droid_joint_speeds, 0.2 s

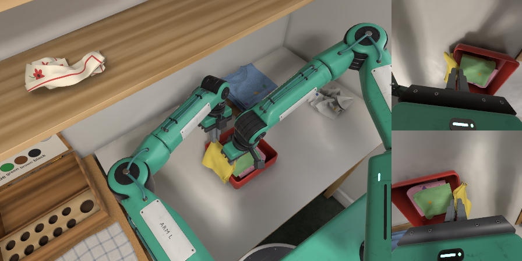R joints 108 25 -111 119 89 -63 91, 478 -23 117, 13 15 -98, -4 99 14, 4. L joints 91 9 -91 80 99 -99 -106, 580 -20 132, -18 12 -98, 5 -99 -13, 6. Torso joints 551. Base. Camera 134 279 938, 52 -26 -81, -53 -84 -7

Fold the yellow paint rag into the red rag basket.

[-0.13, 0.34, -0.07, 0.15, -0.20, 0.21, -0.12, 0.99, -0.07, -0.31, -0.07, -0.30, -0.07, -0.04, 0.02, 0.94, 0.000, 0.000, 0.000, 0.00]
